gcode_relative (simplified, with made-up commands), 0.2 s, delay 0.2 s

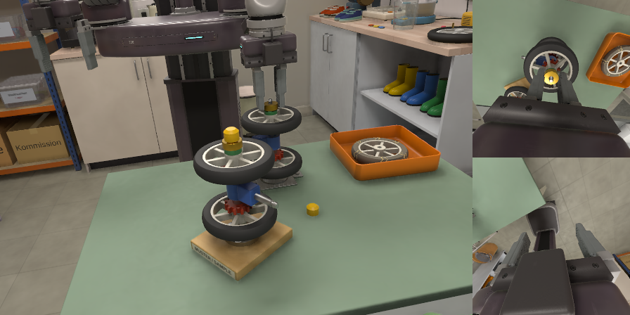R 349 -156 261, 0 0 -100, 0 -100 0, 94. L 390 267 175, 0 0 -100, -28 96 0, 29. Camera 1057 308 394, -88 -16 -45, -13 99 -9

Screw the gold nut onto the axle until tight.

T2 G91 G1 X-0.1 Y0.3 Z-0.2 A0.2 B-0.3 C-23.0 S10.1
